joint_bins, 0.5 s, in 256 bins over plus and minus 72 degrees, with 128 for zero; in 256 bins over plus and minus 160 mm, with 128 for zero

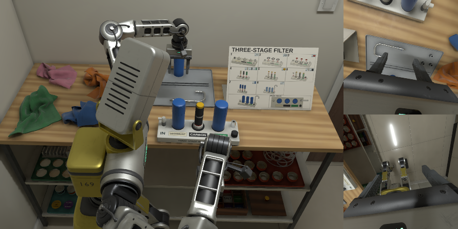R joints 132 44 -94 117 -52 98 -105, 309 -144 1112, 0 0 -100, 0 -100 0, 110. L joints 34 134 -43 103 -52 85 -109, 219 534 1059, 0 -7 -100, -100 2 0, 68. Torso joints 365. Base. Camera 196 -675 1938, 0 72 -69, 100 1 1

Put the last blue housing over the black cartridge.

128 128 128 128 128 128 128 255 116 125 118 101 139 120 171 158 128 128 128 128
